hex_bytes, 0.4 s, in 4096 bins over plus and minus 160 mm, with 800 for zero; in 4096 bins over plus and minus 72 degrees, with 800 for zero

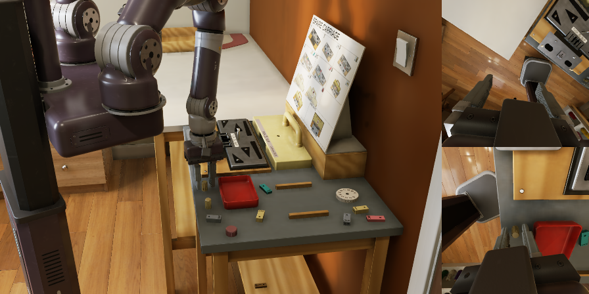R -52 664 1120, 0 100 0, 95 0 31, 30. L -233 408 1529, 0 100 0, 52 0 -85, 94. Base. Camera 688, -1 45 90, 100 1 0

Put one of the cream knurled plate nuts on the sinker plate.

7FD8018097FC80B800E08800800800800800800000800800800
